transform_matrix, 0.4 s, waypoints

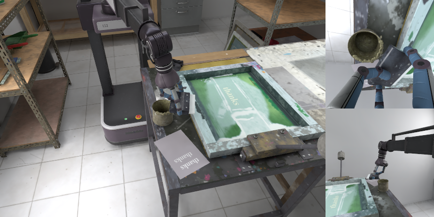R 775 177 112, 5 17 -98, 32 93 18, 89, tips 0 17 123, 62 33 150, -62 34 150. Camera 1415 21 678, -72 13 -68, 20 98 -2
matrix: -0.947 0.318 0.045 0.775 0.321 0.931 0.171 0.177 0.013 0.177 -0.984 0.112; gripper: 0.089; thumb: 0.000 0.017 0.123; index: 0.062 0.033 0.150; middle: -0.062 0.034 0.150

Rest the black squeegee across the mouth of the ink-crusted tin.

matrix: -0.999 0.037 0.006 0.754 0.037 0.977 0.209 0.102 0.002 0.209 -0.978 0.114; gripper: 0.074; thumb: 0.000 0.017 0.122; index: 0.053 0.031 0.152; middle: -0.053 0.032 0.152
